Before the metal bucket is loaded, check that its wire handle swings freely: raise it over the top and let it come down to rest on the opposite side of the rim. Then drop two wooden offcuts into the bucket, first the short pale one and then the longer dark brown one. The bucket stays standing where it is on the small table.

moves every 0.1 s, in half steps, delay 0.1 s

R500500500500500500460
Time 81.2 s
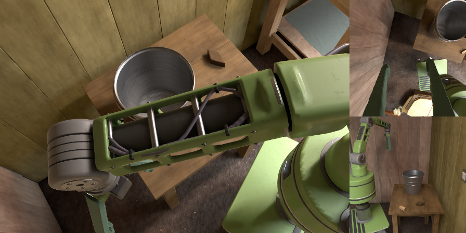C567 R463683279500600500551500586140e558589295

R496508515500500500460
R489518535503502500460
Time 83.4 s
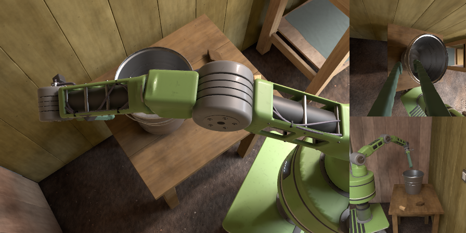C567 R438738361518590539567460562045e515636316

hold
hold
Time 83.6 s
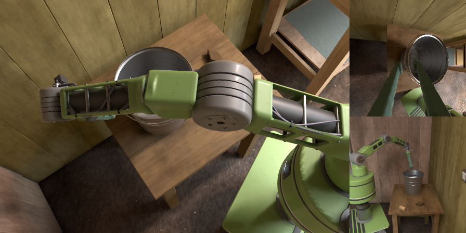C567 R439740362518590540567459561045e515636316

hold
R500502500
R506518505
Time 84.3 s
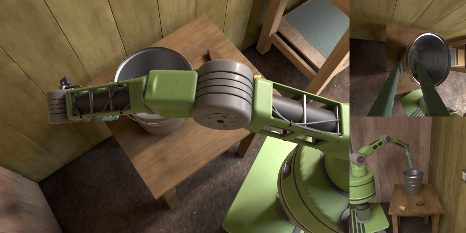C567 R441746363518590540567459561045e515637317

R517548514
R512542513
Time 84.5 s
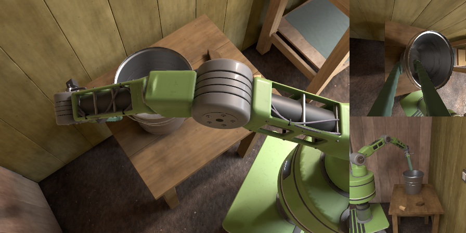C567 R443752365518590540567459561045e515637318

R509532511
R506504505
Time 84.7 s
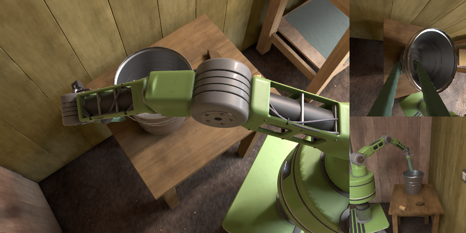C567 R444757367518590540567459561045e514639319

R504474501
R500456500
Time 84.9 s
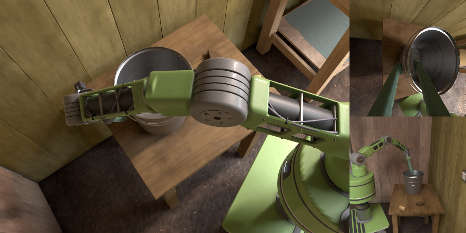C567 R445758367518590540567459561045e514638320

R500450500
R500450500
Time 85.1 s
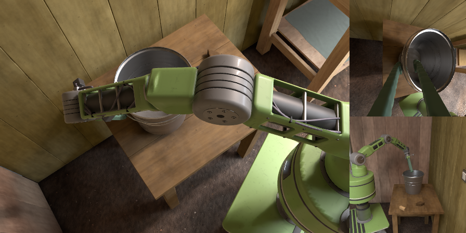C567 R445753367518590540568459561045e516636320

R502446501
R506446505
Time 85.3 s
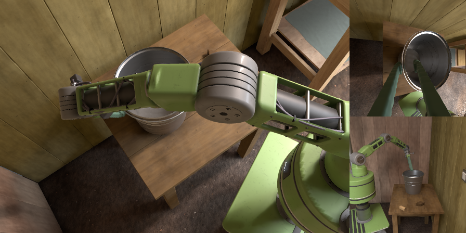C567 R445748367518590540567459562045e517633319

R511448512497500500500
R522444521495502503500
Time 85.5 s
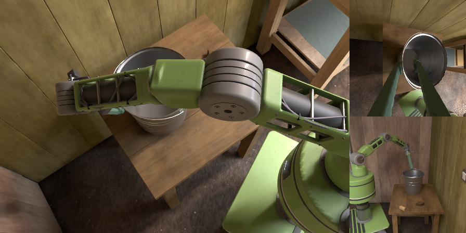C567 R446742368517590540568459562045e519629319

R534440531489502507500
R546440542484500510500
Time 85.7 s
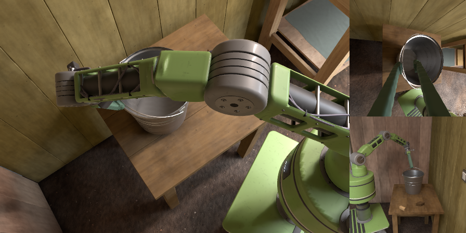C567 R447735370516591538568462562045e522624321

R552444550481500513500
R557452554480502514500
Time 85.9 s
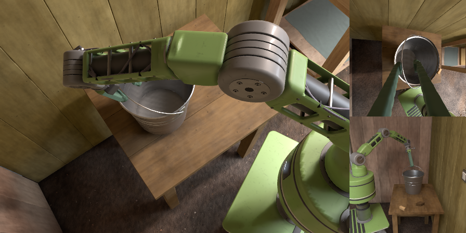C567 R452729374513594533570468564045e529616324

R560462556477502515500
R564476557476502516500
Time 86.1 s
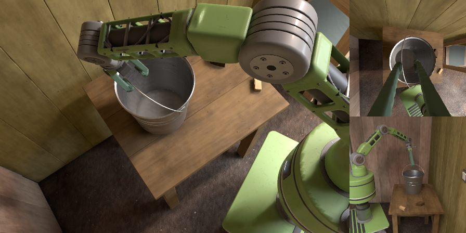C567 R458723380507596526571477566045e537608329

R566488558474500518500
R563506556472500518500
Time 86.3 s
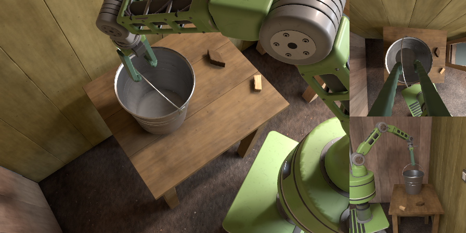C567 R465720386501599516573488567045e546602334

R558522555472500518500
R557534551472500518500
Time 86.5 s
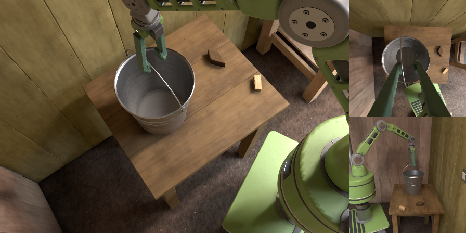C567 R472720392493600506573501568045e552599340

R553540545473500519500
R550550543473500519500
